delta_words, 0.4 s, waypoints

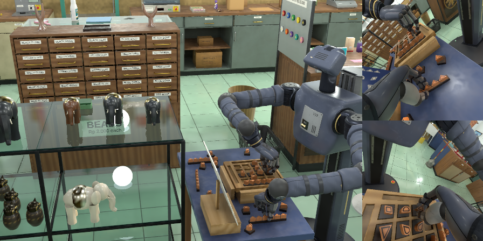R 385 957 1622, 3 100 1, 93 -2 -36, 5, tips 15 36 125, 25 56 126, 6 55 126, -10 43 56, -22 41 51. L 339 1021 1374, 0 100 0, 16 0 -99, 9, tips 15 -33 124, 24 -57 126, 6 -57 125, -10 -40 66, -21 -40 59. Camera 1828, 0 41 91, 100 0 0

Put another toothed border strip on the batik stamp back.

R down 6 close 5t502510497i497492497m500497498r500500500l501499501 L right 0 close 9t501491497i499504498m500504498r500500497l500500498
